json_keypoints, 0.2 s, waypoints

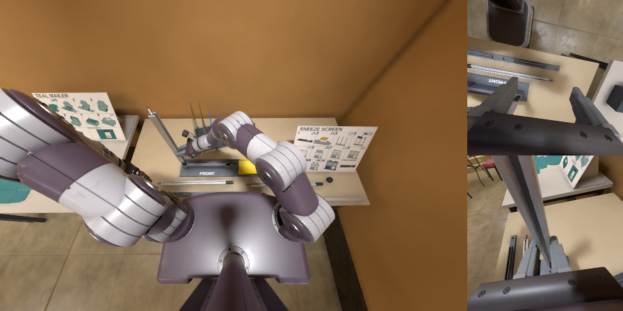R 401 282 949, -1 85 -52, 100 1 0, 22. L 204 394 1050, -4 -1 -100, -2 100 -1, 94. Base. Head 0 62. Camera 6 3 1655, 47 0 -88, 0 -100 0
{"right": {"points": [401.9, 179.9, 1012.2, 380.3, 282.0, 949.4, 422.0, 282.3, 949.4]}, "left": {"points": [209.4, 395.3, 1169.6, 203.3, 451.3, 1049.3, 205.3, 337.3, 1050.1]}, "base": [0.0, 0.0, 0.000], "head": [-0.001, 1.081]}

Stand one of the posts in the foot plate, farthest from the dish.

{"right": {"points": [401.9, 181.8, 1000.0, 391.1, 284.1, 937.4, 411.3, 284.2, 937.4]}, "left": {"points": [209.0, 394.7, 1169.8, 203.3, 450.9, 1049.6, 205.3, 336.9, 1050.3]}, "base": [0.2, 0.2, 0.000], "head": [0.001, 1.079]}
